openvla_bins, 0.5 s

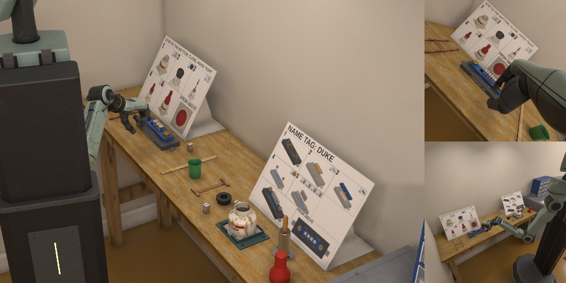R -281 -56 2539, 14 76 63, 67 -55 51, 14, tips 20 33 148, 20 79 150, 8 53 90, -13 48 79. Base. Camera 1366, 0 -86 -52

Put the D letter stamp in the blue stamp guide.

129 128 128 128 128 128 31 128 128 128 128 128 128 128 128 128 128 128 128 145 128 131
